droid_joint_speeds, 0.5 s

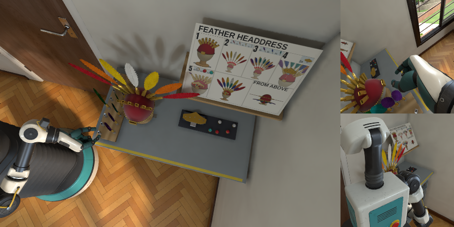R joints -15 20 125 -37 -87 143, 360 -438 284, 79 -30 -53, -42 -90 -13, 10, tips 15 29 124, 15 64 126, 6 43 74, -10 40 66, -21 39 60. Torso joints 449. Base. Camera 375 -783 1171, 24 14 -96, 54 -84 1

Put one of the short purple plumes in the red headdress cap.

[-0.01, 0.01, 0.00, 0.01, 0.00, 0.01, 0.90, 0.000, 0.000, 0.000, 0.000, 0.000, 0.000, 0.000, 0.000, 0.000, 0.000, 0.000, 0.000, 0.000, 0.000, 0.000, 0.000, 0.108, 0.163, -0.241]
